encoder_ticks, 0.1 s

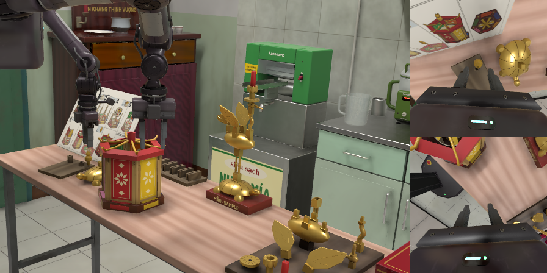R joints 99 31 -119 111 -65 -1 88, 407 -115 1003, 0 0 -100, 99 -17 0, 42. L joints 79 83 -129 106 -41 -13 -63, 284 419 859, 0 -1 -100, 18 -98 0, 44. Torso joints 877. Base. Camera 129 -1418 1392, 30 92 -26, 95 -30 4
3176,2400,694,3313,1313,2035,3046,42,2944,2996,580,3257,1580,1895,1336,44,877,0,0,2048

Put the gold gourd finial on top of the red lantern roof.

3179,2479,665,3319,1326,2021,2969,42,2944,2996,580,3256,1580,1895,1336,44,877,0,0,2048
